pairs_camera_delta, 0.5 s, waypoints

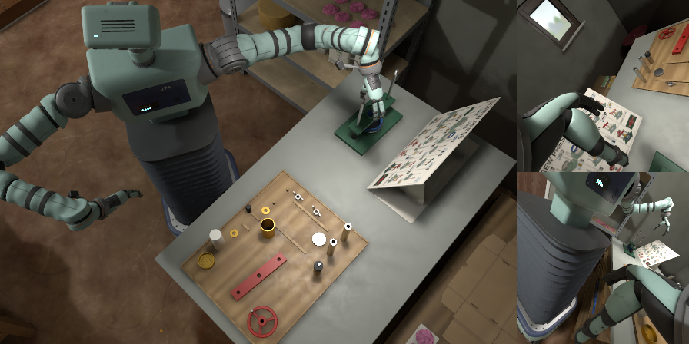R -428 94 1403, -2 21 98, 85 -51 13, 81, tips 13 -10 103, 18 89 104, 3 90 105. L 338 -200 1331, 8 43 90, -39 -82 43, 75, tips 12 4 105, 18 -83 105, 4 -83 105. Base. Camera 1447, -6 -45 -89

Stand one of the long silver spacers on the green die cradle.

L: position x=-62 y=+178 z=-53 rotation rx=-0.3 ry=+1.5 rz=+5.0 grip=+1 thumb thumb_x=+0 thumb_y=+1 thumb_z=+0 index index_x=+0 index_y=+0 index_z=+0 middle middle_x=+0 middle_y=-1 middle_z=+0 | base forward=+0 left=+0 turn_left=+0.0
